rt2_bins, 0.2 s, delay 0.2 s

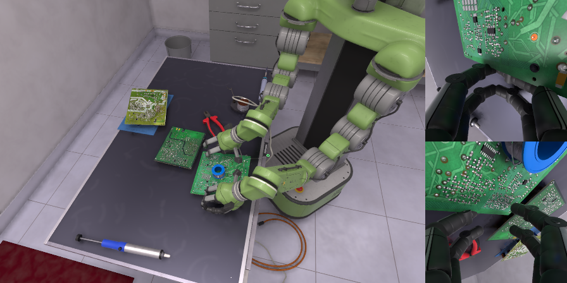R 550 -49 44, 33 -47 -82, 91 -5 40, 40, tips 19 -28 146, 18 28 147, -18 28 147, -18 -28 147. L 676 122 20, 47 -44 -77, -52 57 -64, 0, tips 18 5 144, 18 -4 145, -18 -5 144, -18 4 144. Camera 856 473 818, -32 -56 -77, -86 52 -2

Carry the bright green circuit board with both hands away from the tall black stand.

0 125 126 127 128 128 128 170 127 120 130 128 133 128 128 133 128 128 123 128 130 131 129 128 128 128 255 128 128 128 128 128 128 128 128 128 128 128 128
